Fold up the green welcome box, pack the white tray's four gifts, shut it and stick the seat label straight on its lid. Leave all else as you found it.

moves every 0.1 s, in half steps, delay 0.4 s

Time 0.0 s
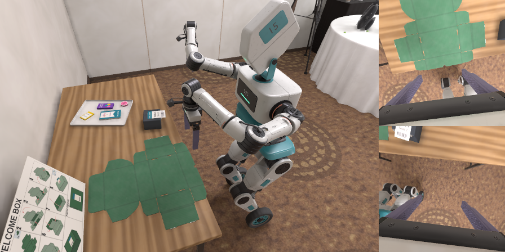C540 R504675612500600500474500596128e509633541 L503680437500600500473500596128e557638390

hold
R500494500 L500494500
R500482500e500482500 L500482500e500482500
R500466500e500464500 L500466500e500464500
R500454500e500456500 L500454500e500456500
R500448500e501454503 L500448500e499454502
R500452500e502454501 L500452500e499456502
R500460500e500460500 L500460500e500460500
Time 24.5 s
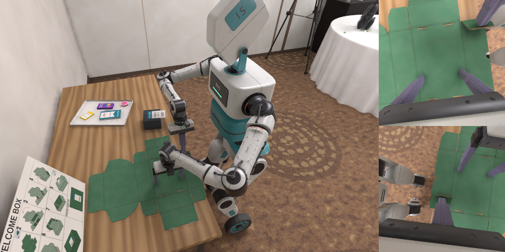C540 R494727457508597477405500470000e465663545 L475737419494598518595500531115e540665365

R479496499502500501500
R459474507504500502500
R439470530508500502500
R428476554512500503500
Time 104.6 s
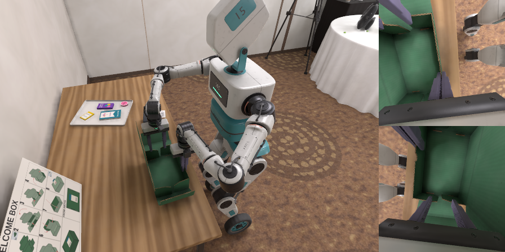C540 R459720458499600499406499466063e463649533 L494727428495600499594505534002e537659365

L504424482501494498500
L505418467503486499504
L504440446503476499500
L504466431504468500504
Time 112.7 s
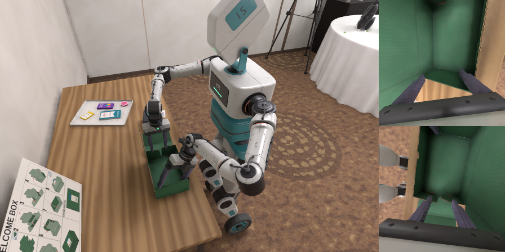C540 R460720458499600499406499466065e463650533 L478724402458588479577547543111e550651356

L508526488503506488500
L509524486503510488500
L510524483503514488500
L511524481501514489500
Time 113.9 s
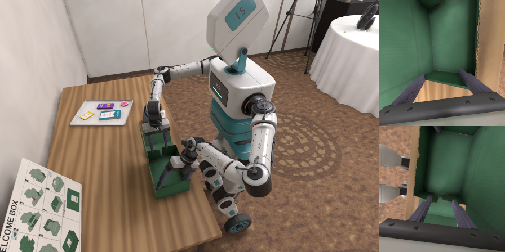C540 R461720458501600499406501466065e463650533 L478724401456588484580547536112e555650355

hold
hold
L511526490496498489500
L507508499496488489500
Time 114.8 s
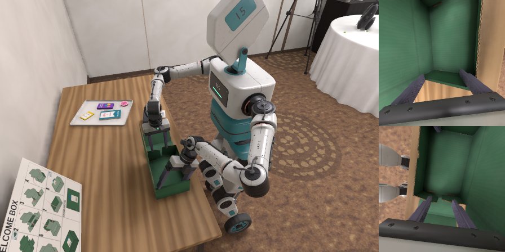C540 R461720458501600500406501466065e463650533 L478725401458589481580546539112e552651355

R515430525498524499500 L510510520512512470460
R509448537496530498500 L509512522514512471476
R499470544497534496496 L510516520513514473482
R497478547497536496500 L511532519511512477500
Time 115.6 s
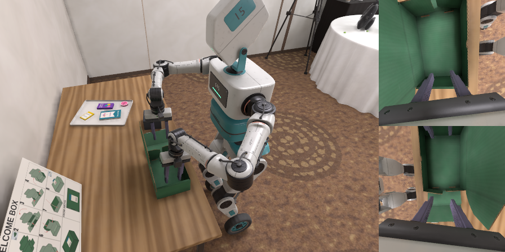C540 R463706466501600498401501489054e462644542 L481723409490599496593511535050e541647360

R497482547497536496500 L500524500
R490490544498536495500 L500516500
R482502542499534493500 L500516500
R476512542498534490500 L499518497e496500505
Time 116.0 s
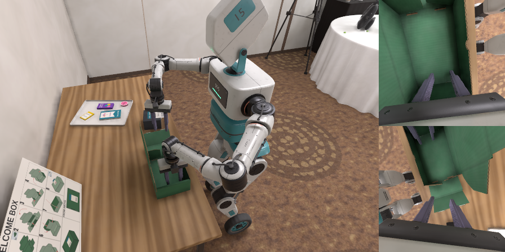C540 R463700477502600494401503516050e463642555 L482734411501600501595499531050e538653362

R469520541498534490500 L501524498
R466522539500534491500
R467524537500534491500
R466526535500536491500
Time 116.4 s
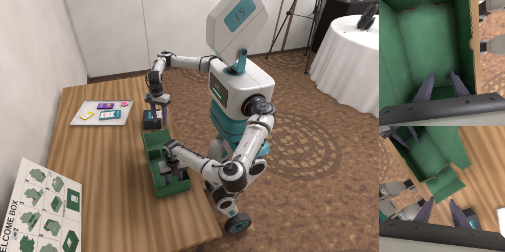C540 R461698487503600491410507543050e465642567 L482738412500600500595500531049e538655363

R469534532500534491500
R482560509499522493500
R495586487499510497500
R503582475500504500500
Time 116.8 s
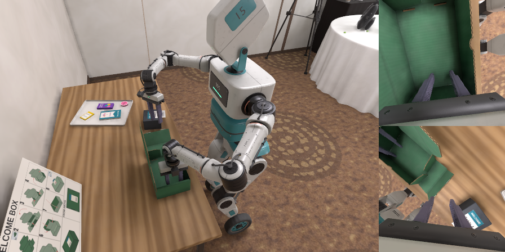C540 R454702496508599488425514565050e469644575 L482738412500600500595500531049e537654363

R504564478
R502534486
hold
R498502499
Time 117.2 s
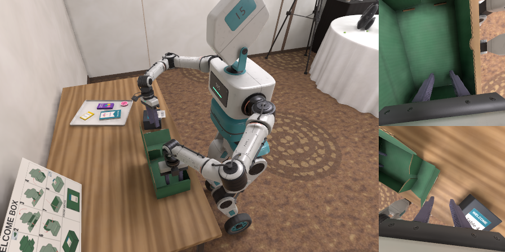C540 R450715499511598486439518577050e471650578 L482738412500600500595500531049e537654363

R496502498
R498502495
R506508474503498499500e489496477
R512514452
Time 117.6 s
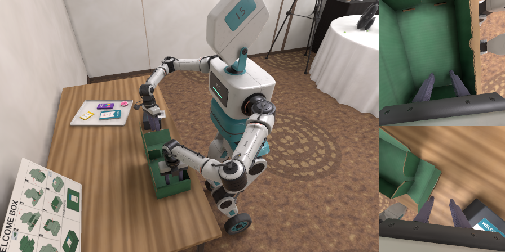C540 R452723496511598486439518578050e470654575 L482738412500600500595500531049e537654363

R513502444
R514488447500500500510
R512480452495500497500
R510484460494500495525
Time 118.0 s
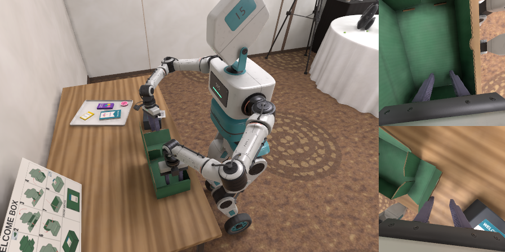C540 R452724493511599486439517577050e469654573 L482738412500600500595500531049e537654363

R509486462491500491500
R515490459488498488500
R519494451486498489500
R521500443486500489500
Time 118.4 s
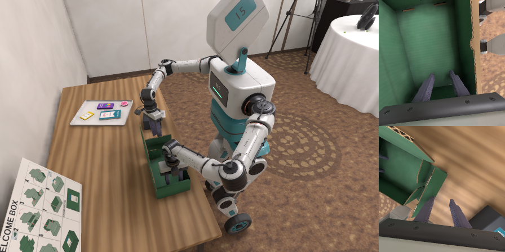C540 R456722483512598486439518577050e466654565 L482738412500600500595500531049e537654363

R521508442
R521510443499500497486
R522508435507498503500e490492433
R524506432514498509483
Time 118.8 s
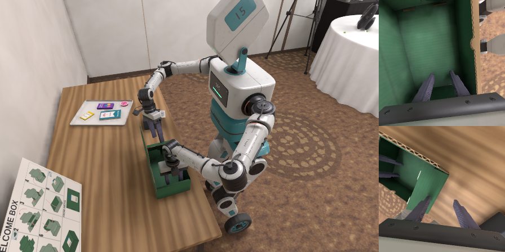C540 R458719473518596477440529575075e465655561 L482738412500600500595500531049e537654363

R513514455521500517500
R502526486525500521490
R496534503527500522500
R495538506526500519500
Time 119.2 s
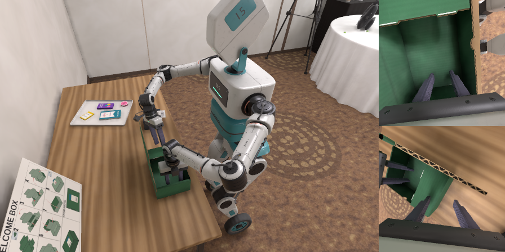C540 R463719460520595475441532574065e464657550 L482738412500600500595500531049e537654363

R495528506516500512500
hold
R497504501502500501497
R497504501500500500496
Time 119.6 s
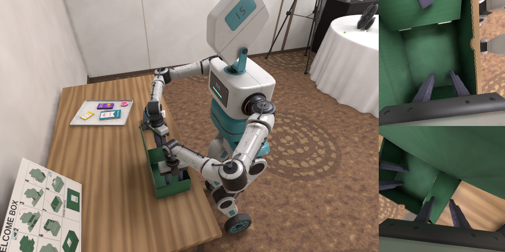C540 R465723455506600493438509578048e463653534 L482738412500600500595500531049e537654363

hold
hold
R496504505503500499490
R494506508503500499490
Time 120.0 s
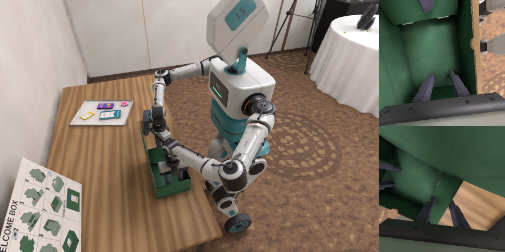C540 R464726456500600500438500578046e464653530 L482738412500600500595500531049e537654363

R493506510504498502490
R493506514506498505494
R494506513510500507500
R493504514512498508508
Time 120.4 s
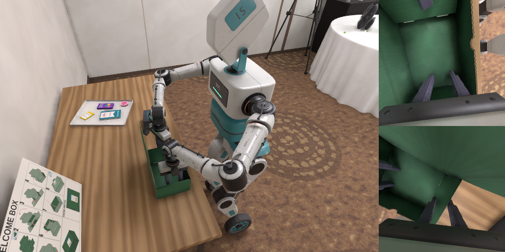C540 R464726456500600500438500578036e464653531 L482738412500600500595500531049e537654363

R490504520514486509500
R491502523514474509509
R492502525514468511500
R495504520516468512508e501484485
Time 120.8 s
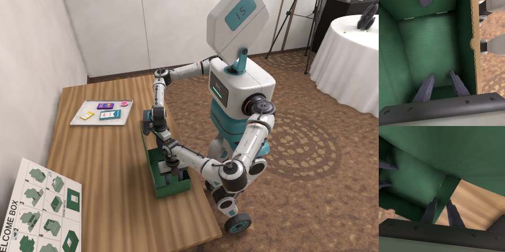C540 R464727457497600502438497578031e464653530 L482738412500600500595500531049e537654363

R492504516516468512500e501480485
R494502513514468511515
R491502514515468514500 L503524495498498499500
R492502507514468513518
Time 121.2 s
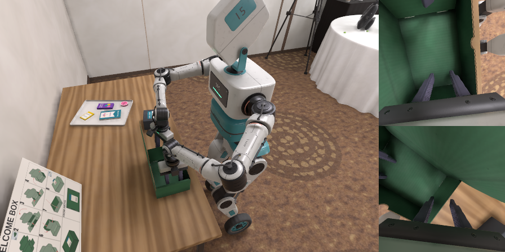C540 R463726460489599507427487567051e464650529 L482738412500600500595500531050e537654363

R490498511514468513500
R492496507513468515520
R491494509512468517500
R491494505508466515500
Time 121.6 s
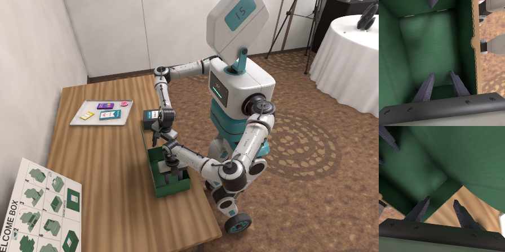C540 R461725460477597510416475548076e464647526 L482738412500600500595500530049e537654363

R488494507509466513500
R488494507509466509500 L504524495
R492498503508464506500
R497504501507464503500
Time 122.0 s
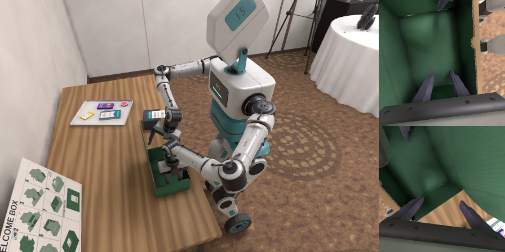C540 R461723460464593509411463527116e464644524 L482738412500600500595500530049e537654363

R499508502507470503500e497488510
R500514504506476501500
R499522506506482501500
R497526507508486502500
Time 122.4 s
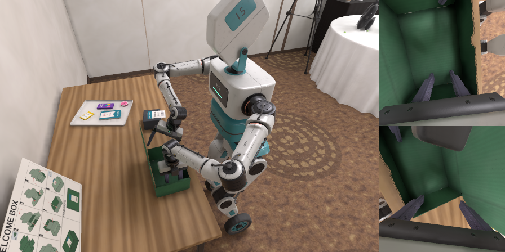C540 R460721458457590499410457504115e463641527 L482738412500600500595500531050e537654363

R495528511508488502500
R494526513506490501500
R494528513506488501500
R494532513507486499500
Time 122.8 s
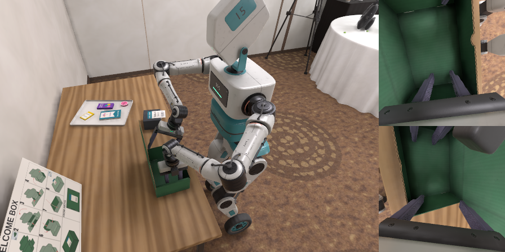C540 R461722457457590491411456489115e463641529 L482738412500600500595500531050e537654363

R496532513507488499500
R496532513506490496500
R496534513
R496538513
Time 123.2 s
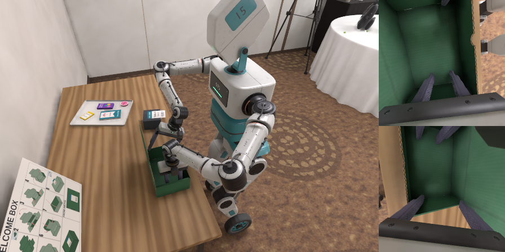C540 R461724457456589489412455483114e463641530 L482738412499600500595500531050e537654363

R496542513
R496544513
R496546513
hold
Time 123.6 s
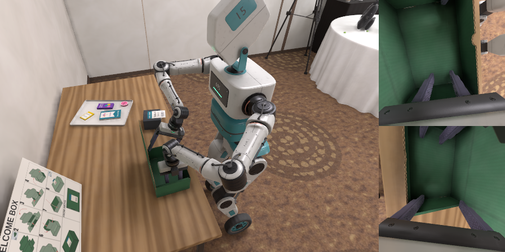C540 R461725457455588487414453480114e463642531 L482738412499600500595500531050e537654363

hold
hold
R498526508508504493500 L504498497
R501506503508514493500 L504470500
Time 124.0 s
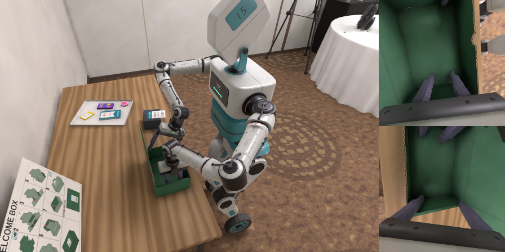C540 R461725457455588487414453480114e463642531 L482738412499600500595501531050e537654363

R502482496505516494500 L498430504
R504454491503514495493e504472482 L501404507e502480496
R502422496501520494500e503454488 L503398508500498500500e501454494
R499410511501528494491 L508404511501496498500e495440497
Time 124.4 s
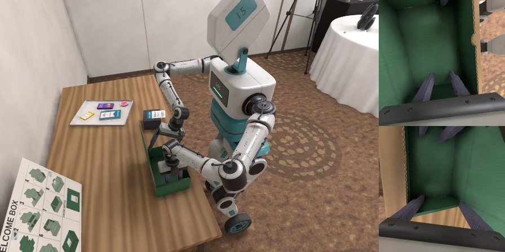C540 R461725457454588488414453481113e463642530 L483738412500600500595500531050e537654363

R510428536501530489500 L527410517501490494500
R526456557500530482500 L552422525500484491500
R534472567499530479500 L570440529501480489500
R538480569499530479500 L585454532502476486500
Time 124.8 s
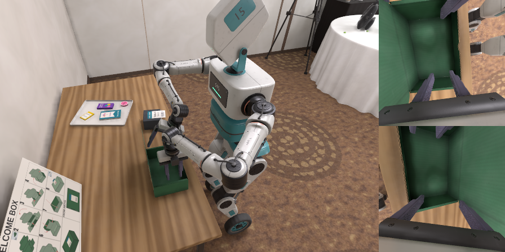C540 R461715456456590496411456492107e464637526 L483719413500600500595500532050e538647362

R540484570500530478500 L591460533503474484500
R541484573500530478500 L588462533502474486500
R541484573500530478500 L577470530502478486500e511480496
R541484571501530476500 L558476523502482487500
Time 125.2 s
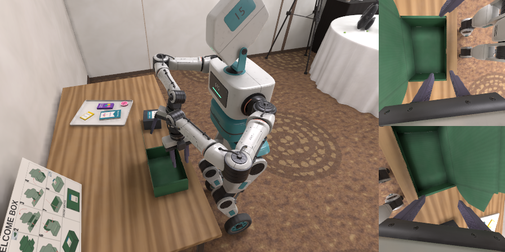C540 R466703467467594504407467514106e463632534 L493701418504600501591496542050e539639361

R541484571499530475500 L532488511
R540484570498530477500
R540482568500530478500e519498580 L502502501
R541482566500530478500
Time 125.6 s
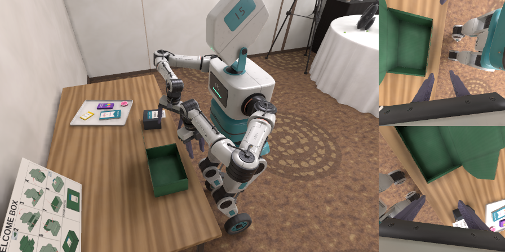C540 R475698483485598508408483535106e462632548 L512693425514599504580487558050e542635359

R535484557501524480500
R526490543501518485500
R514496522500510491500 L500500500
R504498506
